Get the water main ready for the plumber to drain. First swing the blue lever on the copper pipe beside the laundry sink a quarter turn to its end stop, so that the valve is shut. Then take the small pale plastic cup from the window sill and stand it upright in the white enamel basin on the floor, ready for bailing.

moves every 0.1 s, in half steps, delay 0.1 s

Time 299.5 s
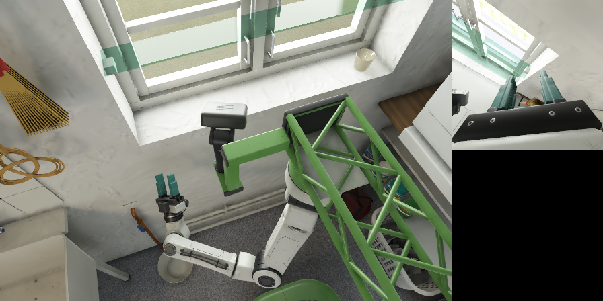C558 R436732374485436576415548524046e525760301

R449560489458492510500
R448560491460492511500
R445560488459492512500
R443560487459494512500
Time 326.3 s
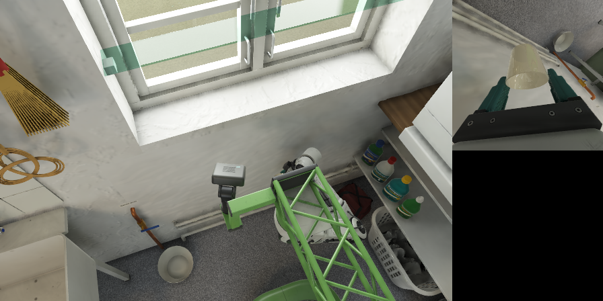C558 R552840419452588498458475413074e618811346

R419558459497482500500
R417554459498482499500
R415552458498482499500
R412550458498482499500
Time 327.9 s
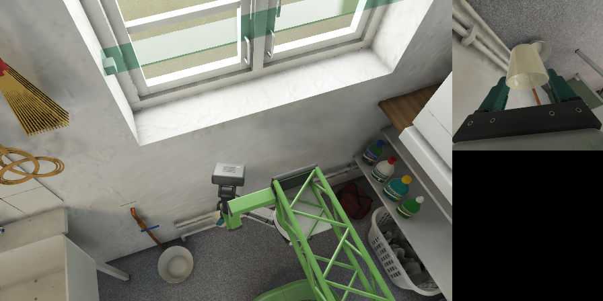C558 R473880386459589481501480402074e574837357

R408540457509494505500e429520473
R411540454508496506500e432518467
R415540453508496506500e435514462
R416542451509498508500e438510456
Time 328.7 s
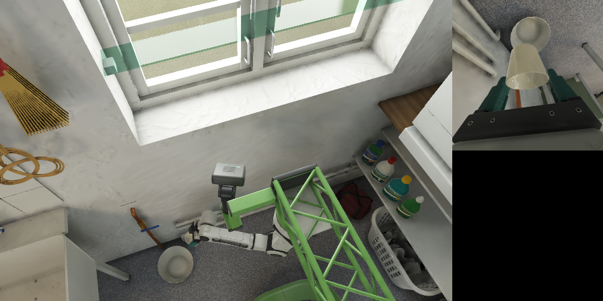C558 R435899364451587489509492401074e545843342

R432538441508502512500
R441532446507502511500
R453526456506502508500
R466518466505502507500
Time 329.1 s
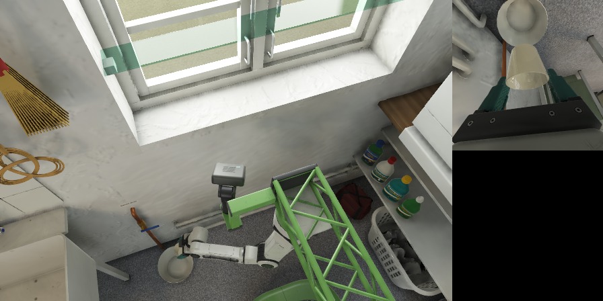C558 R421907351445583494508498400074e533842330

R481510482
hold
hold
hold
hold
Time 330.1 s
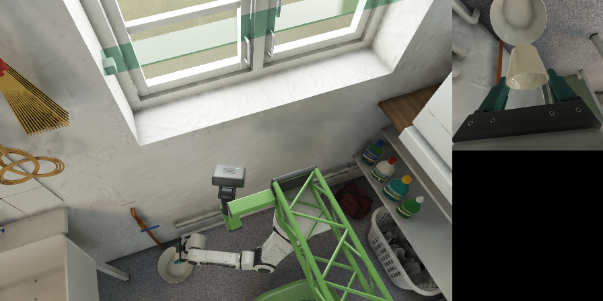C558 R418912348443582496508500400074e529844325

R500550500e497540497
R500546500e498540499
R500540500e500540500
R500540500e500540500
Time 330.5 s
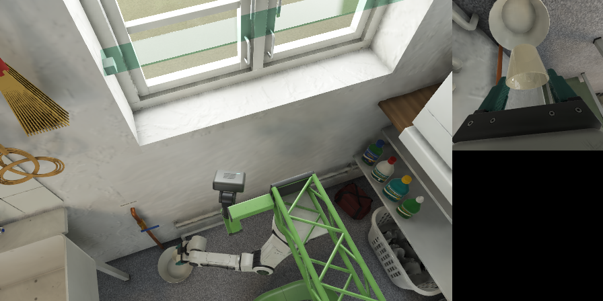C558 R418923348443582496507500400074e529853325

R500538500e500540500
R500538500e500540500
R500536500e502540501
R500540500e500540500
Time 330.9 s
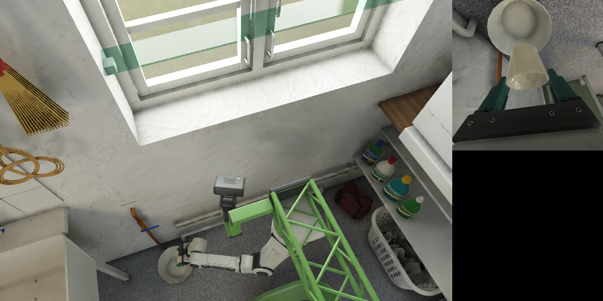C558 R417931348443582496507500400074e529862325

R500540500e500540500
R500538500e500540500
R500536500e503540500
R500540500e500540500
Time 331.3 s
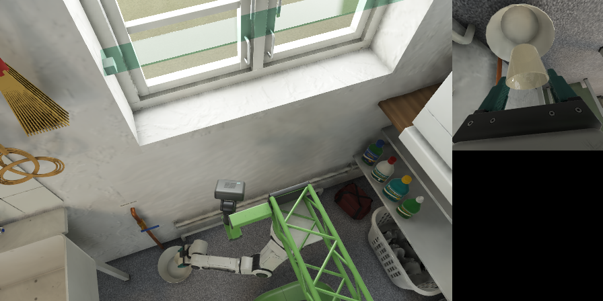C558 R418940348443582496507500400074e529871325

R500538500e500540500
R500538500e500540500
R500538500e502540501
R500538500e502540501
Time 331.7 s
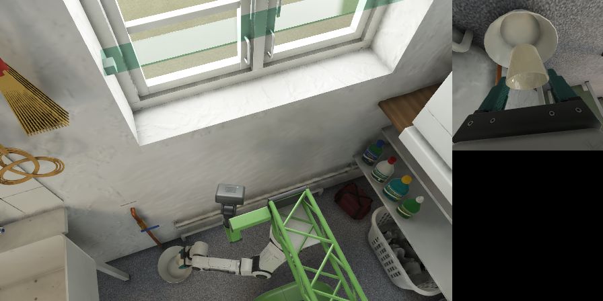C558 R417949348443582496507500400074e529879325

R500532500e504542501
R501522498e506538502
R501510498e504520501
hold
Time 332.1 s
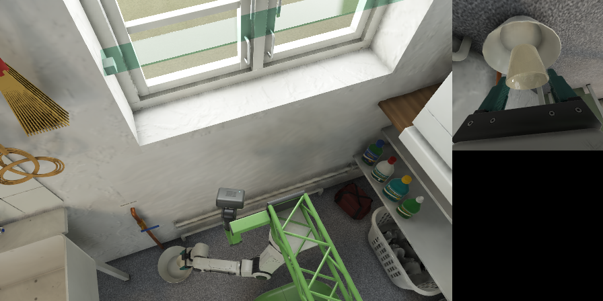C558 R418956348443582496507500400074e529888325

hold
hold
hold
R487520503
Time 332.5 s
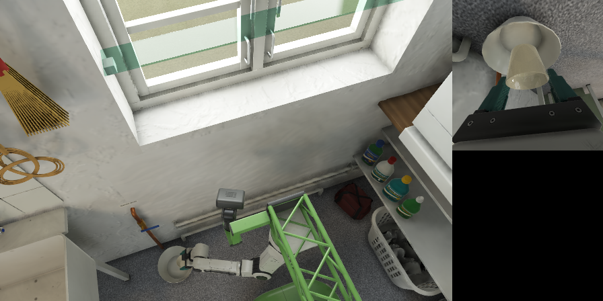C558 R418956348443582496507500400074e530889325

R476540504
R472552503
R472558505
R479564503
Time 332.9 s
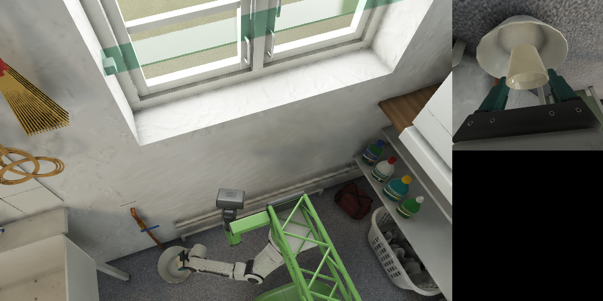C558 R413965349443582495508500400074e520886321

R489568501500502500500
R496564499
R499556502e439470520
R502546501e441470527
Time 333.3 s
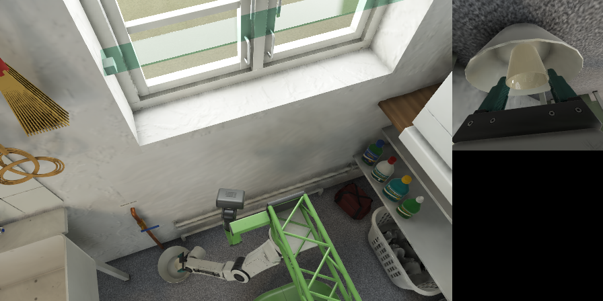C558 R410979349443582496507500400074e506880322

R500536497e447470536
R501526498e456472541
R500516500e465478539
R502508501
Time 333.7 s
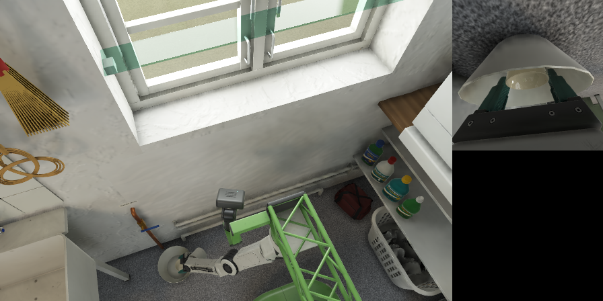C558 R410986349443582496507500400074e494873330

hold
hold
R503502500500500500517
hold
hold
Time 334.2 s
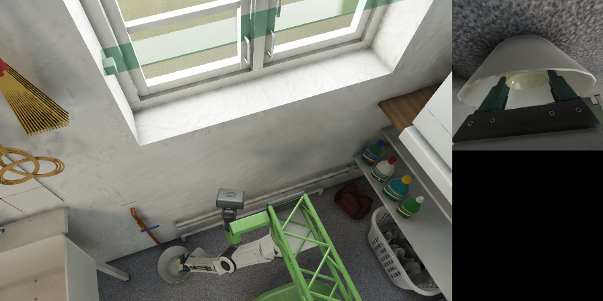C558 R410986349442582496507500400074e492872333

hold
hold
hold
R500498497
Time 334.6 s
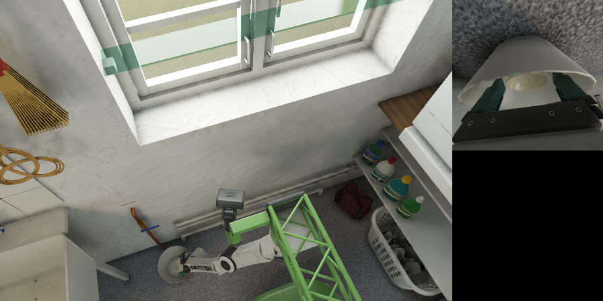C558 R410987349442582496507500400091e492872333

R500484497
R503470500e543524439
R506454502e549524432
R509438502501500498500e556524435
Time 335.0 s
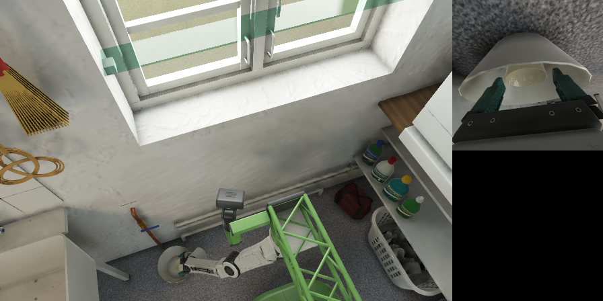C558 R410984349442582496507500400091e497875326

R514424502e568526442
R522412502
R527408502
R527414502
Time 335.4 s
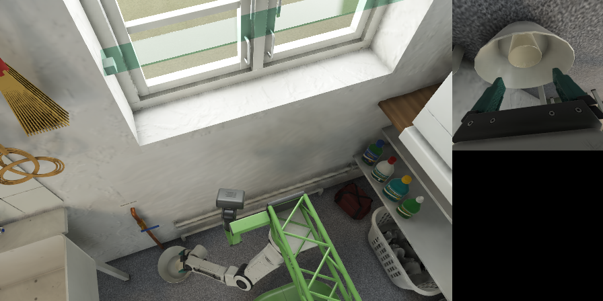C558 R414968349443582496507500400091e511881313

R524428502
R520442501
R514460499
R506482499
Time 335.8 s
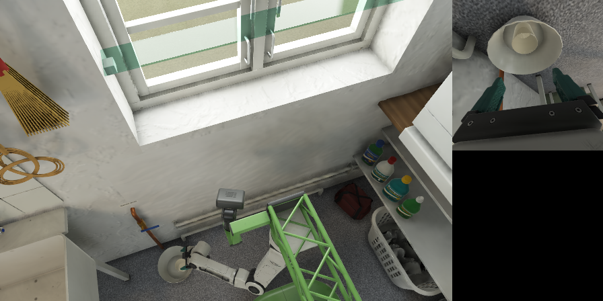C558 R419952350443582497507501400091e523884309

hold
hold
hold
hold
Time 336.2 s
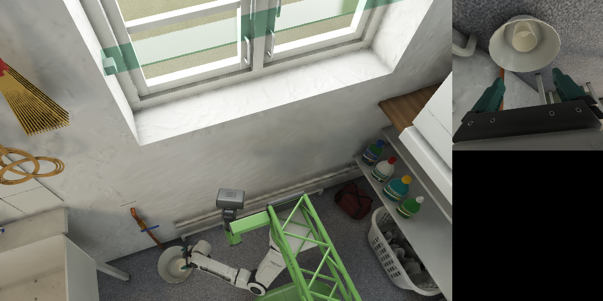C558 R420949350443582496507500400091e524884309

hold
hold
hold
hold
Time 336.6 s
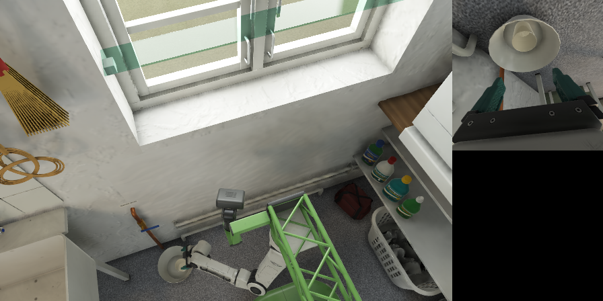C558 R420949350443582496507500400091e524884309

hold
hold
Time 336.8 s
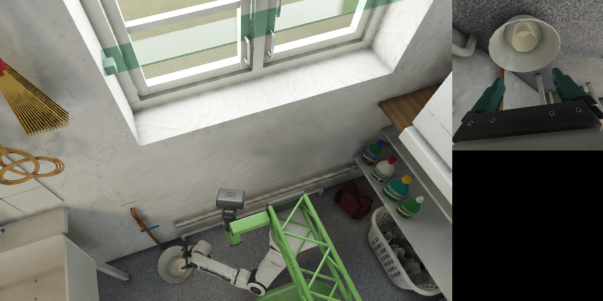C558 R420949350443582496507500400091e524884309

hold
hold
hold
hold
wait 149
done
